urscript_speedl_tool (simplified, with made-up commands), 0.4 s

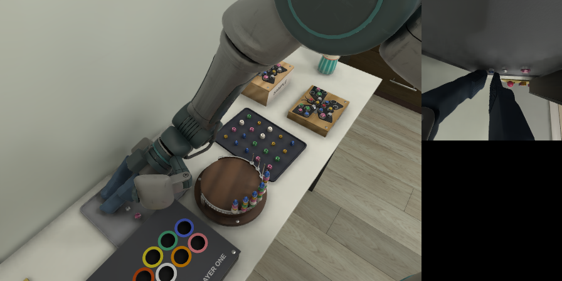R -211 539 263, -74 51 -44, 42 -16 -89, 11. Base. Camera 565, 0 78 63, 100 0 0

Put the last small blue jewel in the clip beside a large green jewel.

speedl(in_tool([0.007, -0.004, 0.006, 0.00, 0.00, 0.00]), a=5)
rq_move(224)
set_base([0.000, 0.000, 0.000])
